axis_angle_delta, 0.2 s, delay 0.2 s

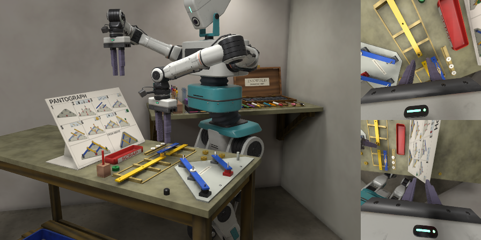R 469 -180 337, 0 0 -100, 42 -91 0, 31. L 433 173 88, 0 0 -100, 14 -99 -1, 38. Base. Camera 1026 1241 435, -52 -83 -22, -84 54 -2

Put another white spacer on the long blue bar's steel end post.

right position: 0.0 0.0 0.0; rotation: 0.99 0.12 0.01 0.1
left position: -0.9 -9.8 -1.0; rotation: 0.00 -0.03 1.00 11.2
base: 0.0 0.0 0.0
